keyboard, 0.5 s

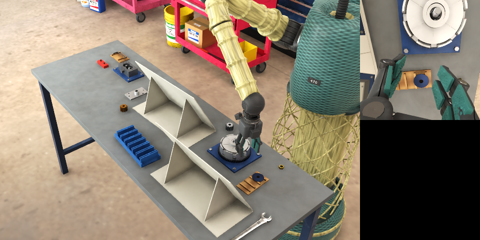R 272 1174 1301, 0 100 1, 95 0 32, 61. Camera 1301, 0 62 79, 100 1 0

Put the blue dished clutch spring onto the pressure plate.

> d40 f45 s47 q19
